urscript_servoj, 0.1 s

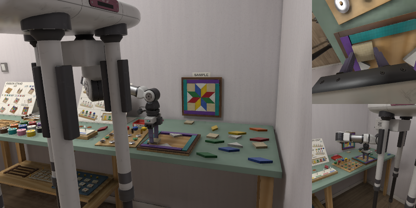R joints -48 92 107 142 102 78 -4, 511 -106 45, -1 0 -100, 100 0 -1, 53. Torso joints 667. Base. Camera -584 -583 479, 90 38 -21, 38 -93 -4
servoj([-0.8452, 1.6034, 1.8630, 2.4727, 1.7719, 1.3632, -0.0715])
rq_move(131)
set_torso([0.667])
set_base([0.000, 0.000, 0.0000])

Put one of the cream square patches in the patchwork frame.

servoj([-0.8456, 1.5952, 1.8857, 2.4727, 1.7954, 1.3551, -0.0755])
rq_move(142)
